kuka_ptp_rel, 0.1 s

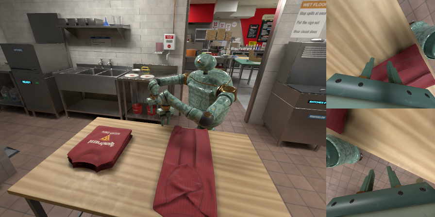R joints 95 26 -77 95 -140 124 -66, 526 -99 912, 0 1 -100, 100 1 0, 35. L joints 85 23 -65 94 128 -139 29, 530 101 907, 0 1 -100, -100 0 0, 36. Torso joints 232. Base. Camera 978 894 1467, -43 -79 -43, -88 47 2

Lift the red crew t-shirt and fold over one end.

SET_base({forward -7.9, left -15.9, turn_left 3.28})
